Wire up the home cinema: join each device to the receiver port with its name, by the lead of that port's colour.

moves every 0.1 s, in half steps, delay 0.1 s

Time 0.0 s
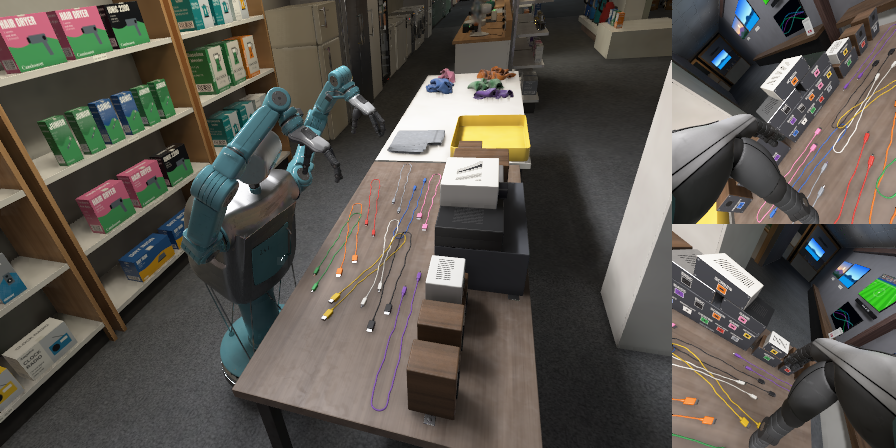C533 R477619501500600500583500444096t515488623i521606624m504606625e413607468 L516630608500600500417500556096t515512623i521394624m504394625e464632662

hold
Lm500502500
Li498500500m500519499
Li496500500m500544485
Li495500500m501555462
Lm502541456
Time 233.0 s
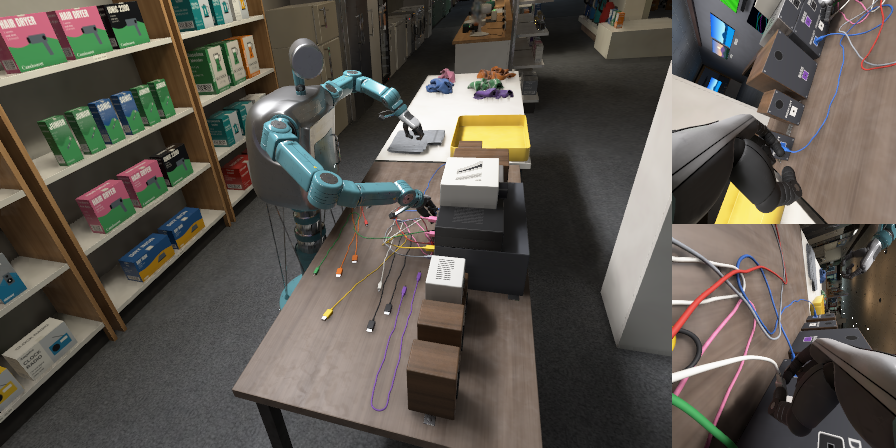C533 R571702555558580484528499596001t519535607i519557609m507545563e477638512 L575672685520596519432500573009t518470606i518436608m507457574e509614753

R510500495t502527479i507473476
R510500497
R510500497
hold
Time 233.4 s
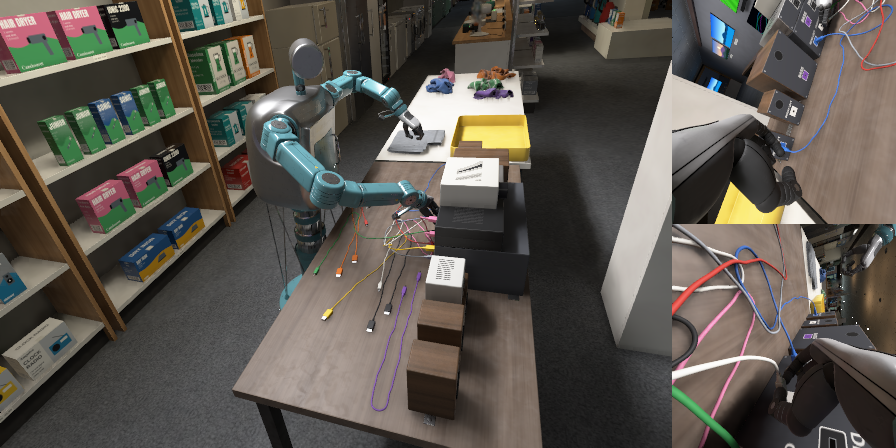C533 R574703554557580484528499596001t519535607i518557609m507545563e479639513 L575672685520596519432500573009t518470606i518436608m507457574e509614753

hold
hold
hold
hold
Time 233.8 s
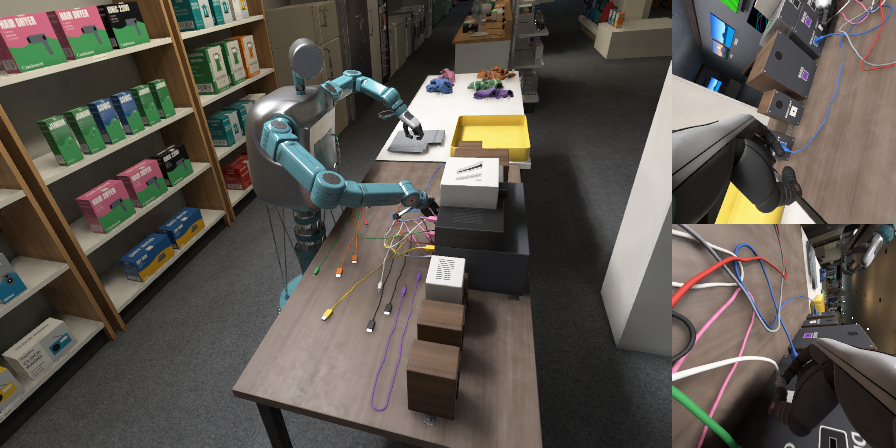C533 R574703554557580484528499596001t519535607i518557609m507545563e479639514 L575672685520596519432500573009t518470606i518436608m507457574e509614753

hold
R504498498
R506498498
R508500497
R510500497
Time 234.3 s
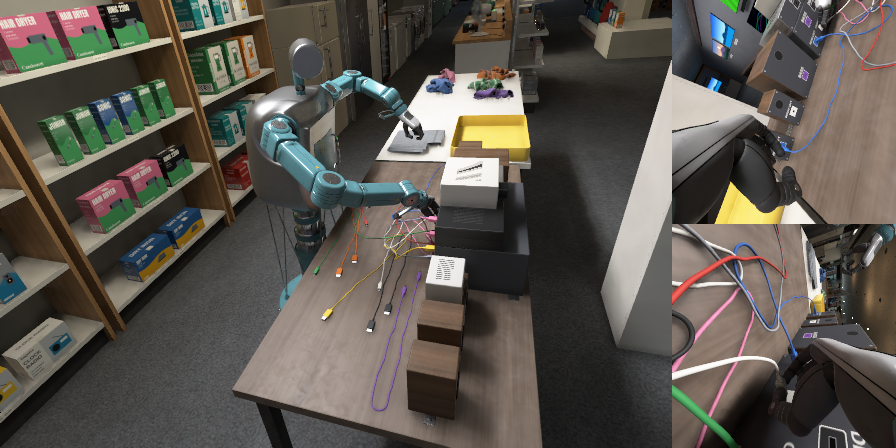C533 R574703554557580484528499596001t519535607i518557609m507545563e479639514 L575672685520596519432500573009t518470606i518436608m507457574e509614753

R512500495
R514502495
R514502495
R514502495
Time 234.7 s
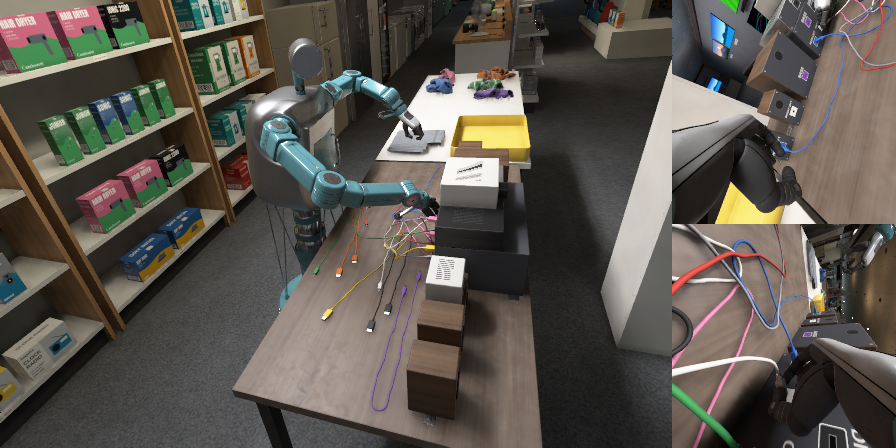C533 R575703553557580484528499596001t519535607i518557609m507545563e480640515 L574672685520596519432500573009t518470606i518436608m507457574e509614753

R514502495
R516502495500500500500
hold
Rt503528479i507474478
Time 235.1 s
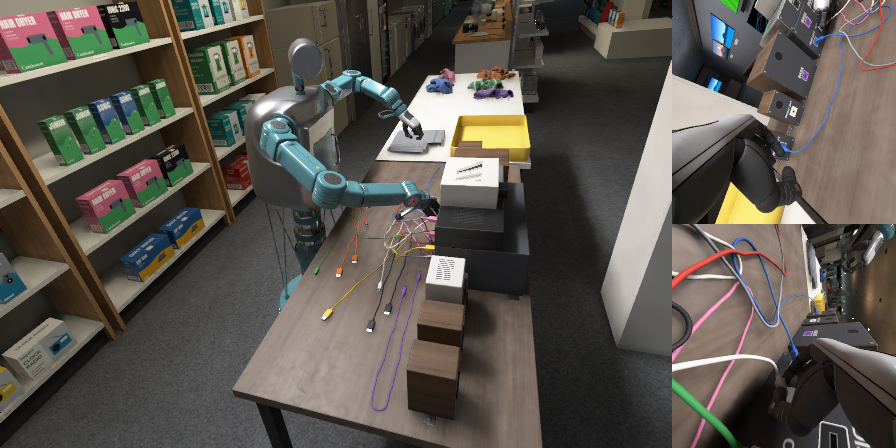C533 R576703553557580484528499596001t519535607i519557608m507545563e480640515 L574672685521596519432500573009t518470606i518436608m507457574e509614753

hold
hold
R510502497
R504502500
R498502500
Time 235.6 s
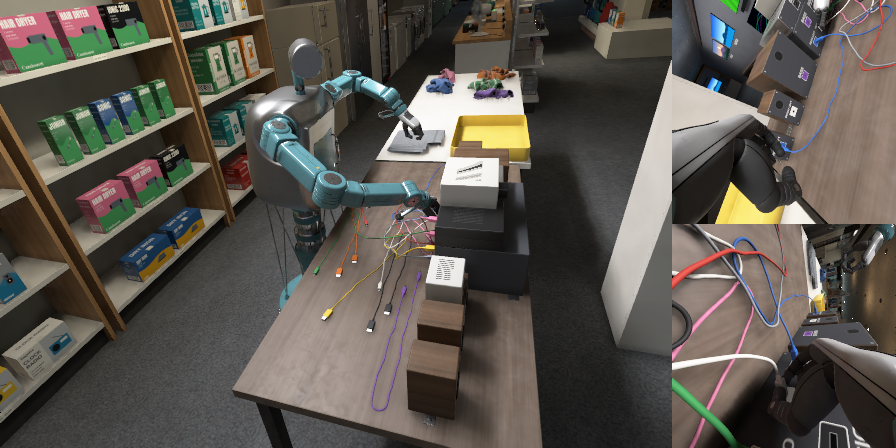C533 R576703553557580484528499596001t519534607i518557608m507545563e480640515 L574672685521596519432500573009t518470606i518436608m507457574e509614753

R494502502
hold
hold
R494502502t502522485i505479484
Rt501508496i502492496
